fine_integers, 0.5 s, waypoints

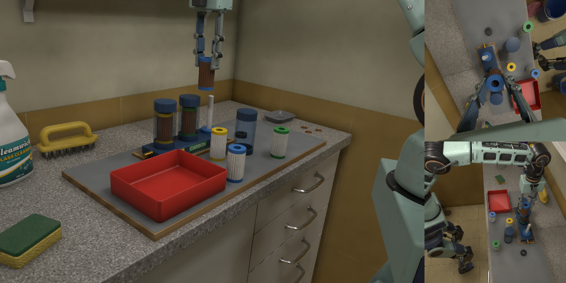R 515 -325 1140, -1 -1 -100, -91 41 0, 41. Base. Camera 244 553 1268, 25 -90 -36, -95 -29 7
51497,-32538,113995,16939,-26329,47,4112,0,0,0

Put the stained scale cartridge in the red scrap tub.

50951,-13805,109294,16945,-26339,-31,3542,1,1,0
